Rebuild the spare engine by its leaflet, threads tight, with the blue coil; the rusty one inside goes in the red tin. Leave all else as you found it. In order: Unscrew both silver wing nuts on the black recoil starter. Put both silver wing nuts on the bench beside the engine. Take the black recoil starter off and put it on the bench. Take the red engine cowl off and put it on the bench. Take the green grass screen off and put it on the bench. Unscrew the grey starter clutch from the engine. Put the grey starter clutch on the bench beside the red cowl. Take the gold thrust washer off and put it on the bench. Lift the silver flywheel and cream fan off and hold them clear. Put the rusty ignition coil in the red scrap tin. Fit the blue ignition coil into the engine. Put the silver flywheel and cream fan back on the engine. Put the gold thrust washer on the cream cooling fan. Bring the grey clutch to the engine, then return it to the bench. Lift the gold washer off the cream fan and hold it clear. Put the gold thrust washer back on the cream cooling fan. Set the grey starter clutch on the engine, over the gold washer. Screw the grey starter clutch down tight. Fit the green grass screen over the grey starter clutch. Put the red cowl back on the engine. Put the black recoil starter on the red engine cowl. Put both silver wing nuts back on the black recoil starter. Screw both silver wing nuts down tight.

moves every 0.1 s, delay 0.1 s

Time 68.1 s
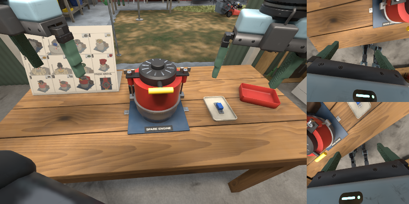C546 R550545311500600501594501467110e598504253 L446541315500600500594500467110e379494276 E519546

hold
R500497500e501504502 L500497500e501495498
R500490500e502507506 L500491499e502485493
R500482499e502505507 L500483499e503475490
R500476499501500500500e499500507 L500476499501500500500e504470490
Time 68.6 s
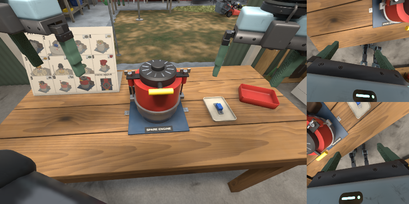C546 R550544312500600501594501467110e599508254 L446541315500600500594500466110e380494275 E519546

R499473500e497495506 L500473500e504470491
R499477500e496491504 L500476500e503473493
R500480500e497489502 L500479500e503475494
R501481500e497489501 L500481500e502476495
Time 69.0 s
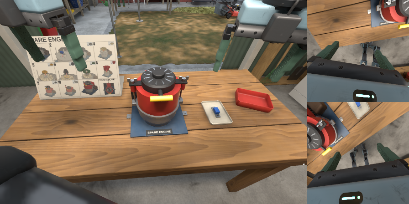C546 R550543314500600502594501467110e599515259 L446539317500600501594500466110e382490274 E519546

R500481500e497488501 L500481500e502476496
R500481500e496488501 L500481500e502475496
R500484500e496489501 L500483501e503474496
R500491501499500500500e497493501 L501490501e503477498
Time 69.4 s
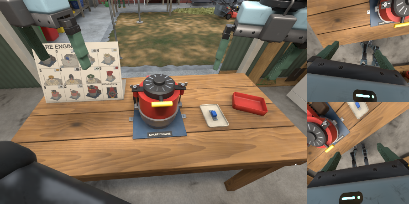C546 R552543317500600502594501467110e599520263 L447540320500600501594500466110e385489275 E519546

R500500501e498501502 L501498501499500500500e502488500
Re499504502 L500502501
hold
hold
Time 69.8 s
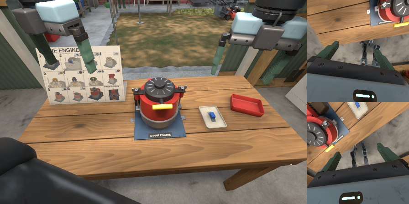C546 R552548319500600500594501467110e599524265 L448544322500600499594500466110e386488277 E519546

hold
B501499502
B505496511
B513492526
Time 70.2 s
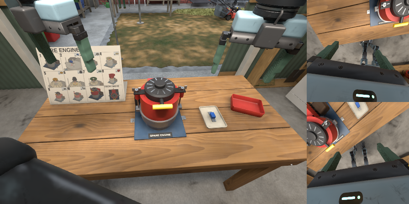C546 R552547319500600501594501467110e599523265 L448543322500600500594500466110e387488277 E519546

B521487542
B528482555
R502501502 B532479564
B534479569
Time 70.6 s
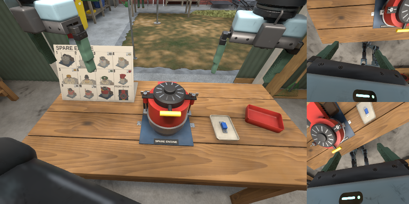C546 R552547319500600501594501467110e598523261 L448543322500600500594500466110e386488278 E519546

B534479569
B532481564
B528483555
B521487542
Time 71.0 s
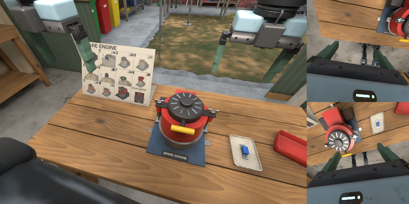C546 R552547319500600501594501467110e598523265 L448543322500600500594500466110e386488276 E519546

B513491527
B505497511
hold
hold
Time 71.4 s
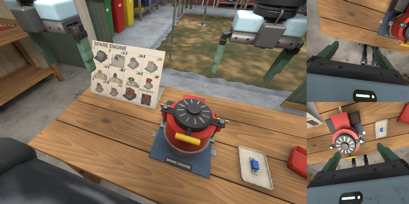C546 R552547319500600501594501467110e598523265 L448543322500600500594500466110e386488276 E519546

hold
hold
hold
hold
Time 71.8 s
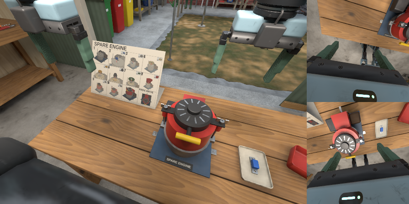C546 R552547319500600501594501467110e599523265 L448543322500600500594500466110e386488276 E519546

hold
E492503
E469510
E443519
E427524
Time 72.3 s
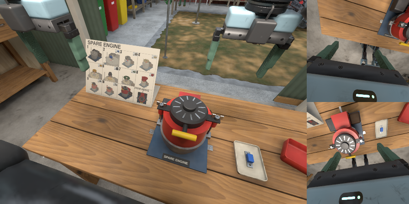C548 R543546325500600501597501477110e594523276 L439542317500600500597500476110e382487265 E513548

E435521
hold
hold
hold
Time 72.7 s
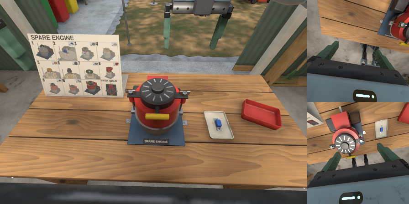C552 R521545333499600501600501499110e582521296 L422541303500600500600500498110e377486240 E501552

hold
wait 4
L499500500
L496500500501499499500
L493500500501497498500
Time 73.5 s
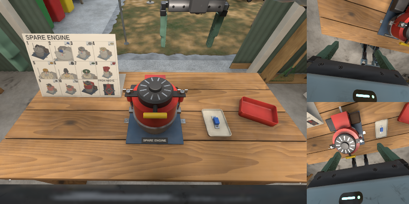C552 R520545333499600501600501500110e581521297 L420541302500600500600500499110e377486239 E500552

L490501499502496497500
L487501499502496496500e489509488
L485502499502496494500e487511486
L483503499503495493500e485515485
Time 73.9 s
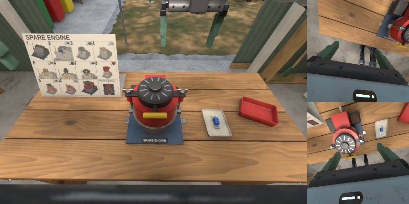C552 R520545333499600501600501500110e581521297 L416541302506600503600494504110e373489235 E500552

L482505499503494493500e483519484
L482507498503494492500e482522484
L483508498504494491500e481526484
L485511499504494489500e481530485
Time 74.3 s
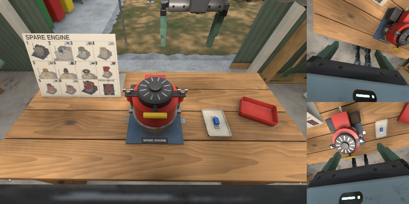C552 R520545333499600501600501500110e581521297 L407544301519598510597480513110e364500227 E500552

L488514500503495488500e482534487
L491516501503496488500e483538490
L495518502503497487500e484542493
L501520504503498486500e486545497
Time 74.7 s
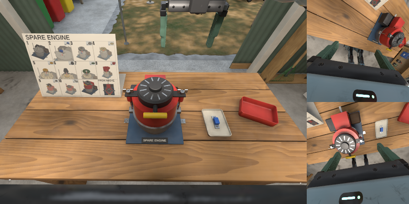C552 R520545333499600501600501500110e581521297 L404550301534593515591463518110e358512223 E500552

L508521506503500486500e489545501
L514521507502502487500e492546507
L520520508502504487500e495546514
L525520509502507489500e499547520
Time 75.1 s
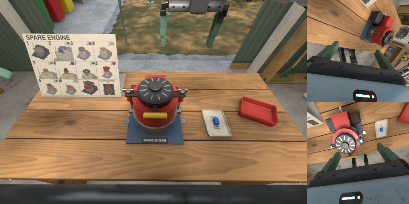C552 R520545333499600501600501500110e582521297 L408559304553583518582444515110e353532224 E500552

L529519508502510491500e503544525
L531515508502512494500e507537530
L532514507502514498500e510531534
L532511505503516501500e513524537
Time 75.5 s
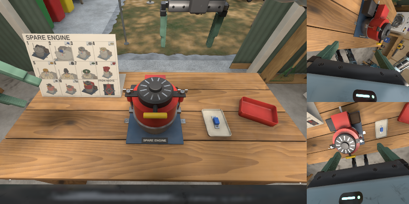C552 R520545333499600501600501500110e582521297 L423568308565576509576435498110e355554238 E500552

L532510504503518503500e514518537
L531508503504518505500e517512539
L529505503505518508500e518507539
L528503503505519509500e520501540
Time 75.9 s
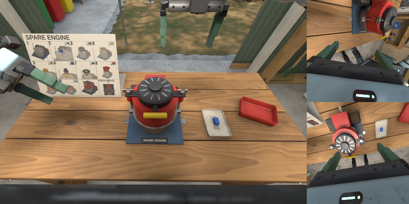C552 R520545333499600501600501500110e581521297 L435571309561579498577440477110e360559251 E500552

L527501502505518510500e521496538
L525500502505517511500e522492536
L523499502506517512500e522489534
L520498502506516513500e522486531
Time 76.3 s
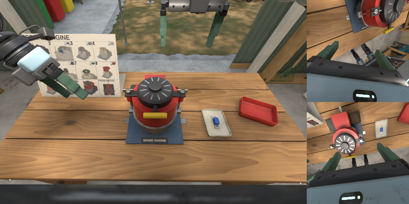C552 R520545333499600501600501500110e581521297 L447571310546588490575455451110e369558267 E500552

L518496502506515513500e522484528
L516495502506514512500e521483524
L513495502506512512500e520482521
L511495502506510512500e518482518
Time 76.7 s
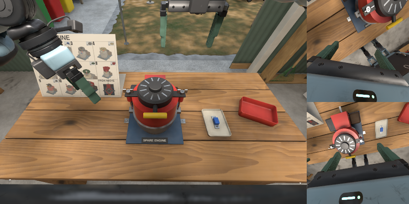C552 R520545333499600501600501500110e581521297 L454570311525596490569475432110e379551280 E500552

L509495502505509511500e518483516
L508494502505508510500e516483513
L506494502505507509500e513485510
L504496502504505507500e512488508
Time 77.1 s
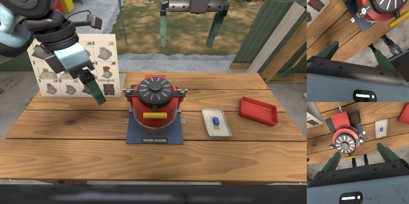C552 R520545333499600501600501500110e581521297 L458567312508600496562492422110e387543287 E500552

L503497501503504505500e508491505
L502497501502503504500
hold
L501499500500500501500
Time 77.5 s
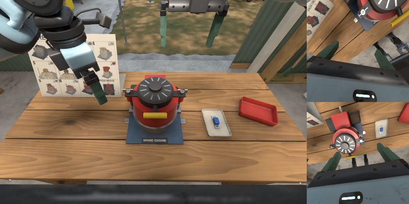C552 R520545333499600501600501500110e581521297 L460566312500600500557500418110e391539290 E500552

hold
L500500500
hold
R500500500500500500460 L500500501500501500460
R501503499500506500460e502497499 L505499504500506500460e504493502
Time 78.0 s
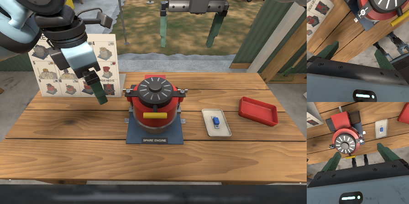C552 R520545333499600501600501500110e581521297 L460566312500600500557500418110e391539290 E500552

R501507498499514499460e505492497 L512498510500512500460e507487504
R502514496499527499460e510483492 L522496519500523500468e517477508
R503520495500539500460e514481490 L532495527500533500500e528468511
R505524494501547500472e514491493 L533498528500533500500e529471510
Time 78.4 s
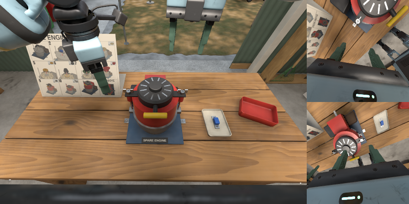C552 R521551332500600500593500462050e585515294 L469564320500600499528500404070e399529293 E500552

R505526493500551500500e512501496 L528504524501528499500e527486509
R503527493500552500500 L517508516501519499500e518502508
R502525493501551500500 L507508508501509500500e508505504
R503526493501546500500 L502507502
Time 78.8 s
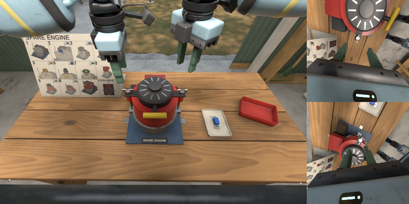C552 R522561329500600500549500413036e589516293 L476566327500600500499500400060e406526296 E500552

R503527494500539500500 L501503500
R502525496499527500500
R501518498500514500500
R500510499500505500500
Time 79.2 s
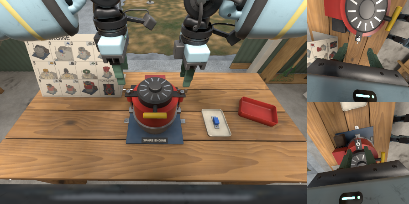C552 R523573327500600500500500400036e592520293 L477568328500600500498500400060e407528296 E500552

R500504500
R500501500500500500500 L500500500
hold
hold
R500506500500500500482 L501506500499501499460
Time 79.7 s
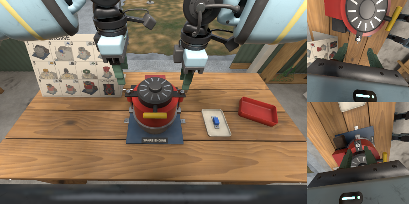C552 R523574327500600500499500400036e593520293 L477568328500600500499500400060e407528296 E500552

R501513500 L503512499499501499460
R501518500 L503518500499501500462
R500519500 L503520500
R500514499 L501521500
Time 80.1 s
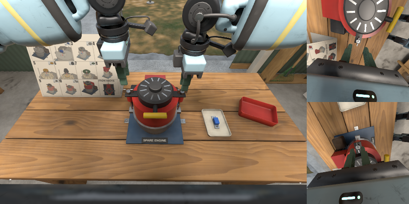C552 R523578327500600500499500400018e593523294 L478572327500600499497499400027e407530297 E500552

R500507500 L500520500
L500519500
L500516500
L500511500
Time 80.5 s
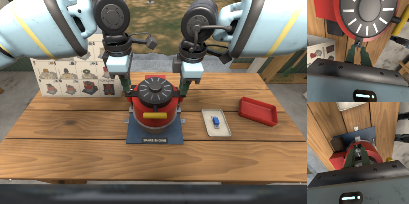C552 R524583327500600500499500400018e593525294 L478582327500600499497499400018e407536297 E500552

L500505500
L500502500
hold
R500500500500500500482 L500500500500500500482
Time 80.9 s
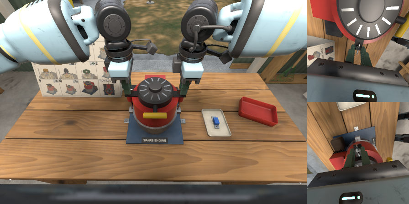C552 R524582327500600500499500400018e593525294 L478584327500600499497499400018e407537297 E500552

hold
hold
hold
R500500500
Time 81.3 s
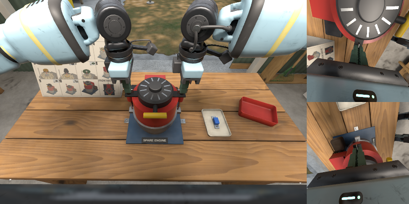C552 R524582327500600500499500400003e593525294 L478584327500600499497499400003e407537297 E500552

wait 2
R500500500500487500500 L500500501500487500500e500496500
R500500500500473500500 L500500501500473500500
R500500500500462500500e501502500 L500500501500462500500
R500500500500455500500 L500500501500455500500
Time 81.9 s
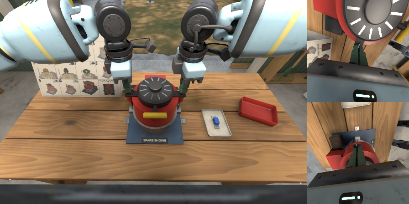C552 R524582327500600500518500402003e593525294 L478584327501600499516499401003e406536297 E500552

R500500500499452500500 L500499500500451500500
R500500500499451500500 L500499500500450500500e500496500
R500500500499450500500e501502500 L500499500500450500500
R500500500499452501500 L500499500500452500500
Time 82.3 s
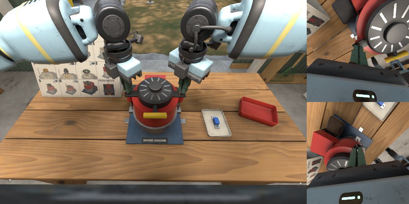C552 R524582327500600500583500444003e593527294 L478584327501600500582499442003e406534297 E500552

R500500500499459501500 L500499500499458500500
R500500500499467500529 L500499500499467500529
R500500500499481500500 L501499500499482500500
L500500500500494500500
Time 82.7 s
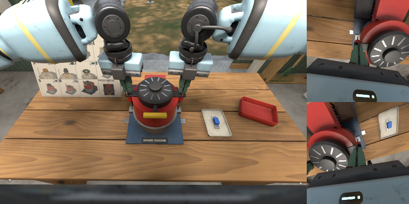C552 R523582327500600501600500493008e593528295 L478584327501600501600499491007e406534297 E500552

L500501500500499500500
R500500500500500500500
hold
hold
R503500492 L497500508
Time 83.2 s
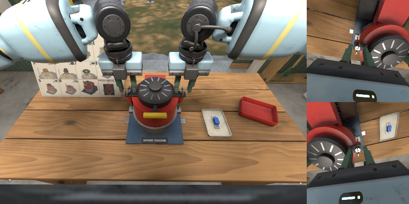C552 R523582327500600500600500499032e593529295 L478584327501600501600499497032e406534297 E500552

R507500485 L494500515
R512500486 L490500514
R515500491 L486500508
R517500498 L482500502e486497494
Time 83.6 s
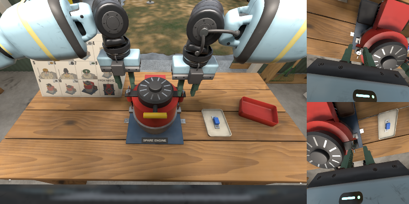C552 R526582322500600500600500499032e598529293 L476584332501600500600499496032e406534297 E500552

R517500504 L482500496
R512500512 L487500489
R506500517 L494500483
R501500519 L499500480
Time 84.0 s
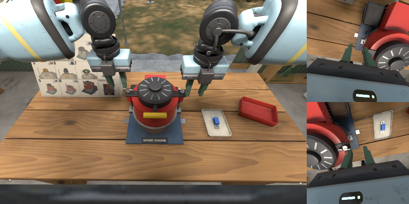C552 R532582324500600500600500499032e602529291 L469584330501600501600499497032e400534294 E500552

R498500520 L502501480
R492500515e487496506 L508500485
R485500508 L514500491
R482500502 L518500498
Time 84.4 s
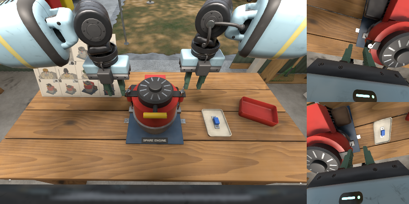C552 R531582331500600500600500499032e598529293 L470584323500600501600500497032e398534293 E500552

R483500496 L518500504
R488500489 L514500511
R494500483 L507499517
R498500480 L501499520
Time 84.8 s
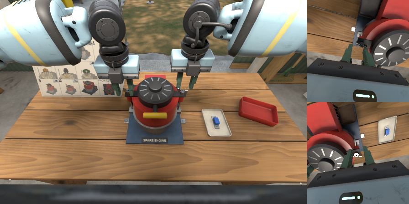C552 R525582330500600500600500498032e594528294 L476584324500600500600500496032e404534296 E500552

R502500480 L498499519
R509499485 L492500514
R515499492 L486500509e491497496
R518500498 L482500503
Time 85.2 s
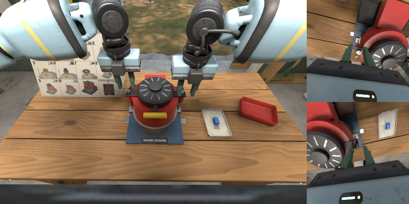C552 R526582322500600500600500499032e597528293 L476584331501600500600499496032e406534297 E500552

R518500504 L482500496
R513500512 L487500488
R506500517 L494500483
R500500519 L499500481
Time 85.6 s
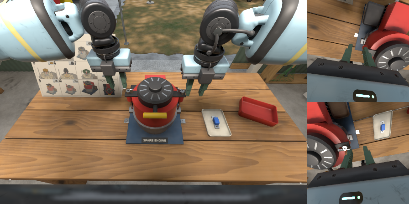C552 R533582324500600500600500499032e602529290 L469584330501600501600499497032e400534294 E500552

R498500520 L501501480
R492500515 L508500484
R485500508 L515500491
R482500502 L518500498
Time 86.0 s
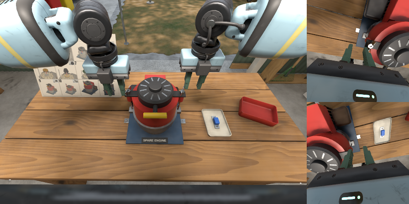C552 R532582331500600500600500499032e598530293 L470584323501600501600499497032e398534293 E500552

R483500496 L518500504
R488500489e496496501 L513500511
R494500483e503496498 L507500517
R498500480e508497496 L502499520
